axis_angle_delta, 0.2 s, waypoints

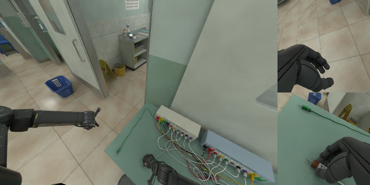R 235 -47 14, -8 14 -99, 87 50 0, 8, tips 13 29 104, 20 49 105, 6 49 105, -8 33 52, -17 33 47. L 432 311 172, 9 -29 -95, -25 -93 26, 17, tips 13 -24 105, 20 -54 105, 5 -54 105, -8 -33 56, -18 -33 50. Base. Camera 134 1 813, 70 0 -71, 1 -100 0

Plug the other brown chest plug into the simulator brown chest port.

right position: 0.1 -0.1 1.4; rotation: 0.06 -0.14 -0.99 0.5; gripper: 0.0; thumb: 0.2 1.6 -0.6; index: -0.1 -0.8 -0.3; middle: -0.1 -0.9 -0.4; ring: 0.0 0.0 -0.1; little: 0.0 0.1 -0.3
left position: 0.0 -0.1 0.0; rotation: 0.56 0.08 0.82 0.7; gripper: 1.7; thumb: 0.0 0.1 0.0; middle: 0.0 0.0 0.0; ring: 0.0 0.0 0.0; little: 0.0 0.0 0.0
base: 0.0 0.0 0.0
